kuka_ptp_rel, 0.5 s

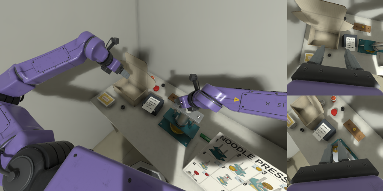R joints 137 33 49 125 76 43 43, 474 -43 248, 44 32 -84, 60 -80 0, 20. L joints 112 79 85 122 66 88 -4, 500 276 323, 46 -20 -87, -39 -92 0, 64. Torso joints 744. Base. Camera 121 25 693, 58 20 -79, 33 -94 0

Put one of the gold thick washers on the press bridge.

R: PTP_REL {A1 -0.03, A2 0.01, A3 -0.05, A4 0.17, A5 -0.28, A6 -0.06, A7 0.31}
R: GRIP(34.6)
